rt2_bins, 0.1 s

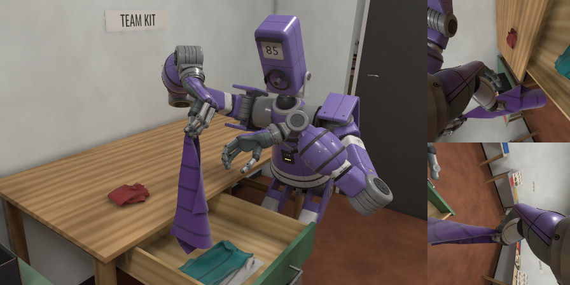R 656 -7 1188, 62 -2 -78, 2 100 -1, 0, tips 18 41 124, 21 51 126, 7 46 124, -12 47 122. L 490 26 1046, 85 -2 -53, 3 100 0, 37, tips 15 -21 124, 21 -73 125, 4 -73 125, -12 -73 121. Base. Camera 1351 531 1491, -78 -53 -35, -57 82 3

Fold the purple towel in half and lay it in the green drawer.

0 128 128 128 128 128 128 255 128 128 128 128 128 128 128 128 128 128 128 128 128 128 128 128 128 128 154 128 128 128 128 128 128 128 128 128 128 128 128 128 128 128
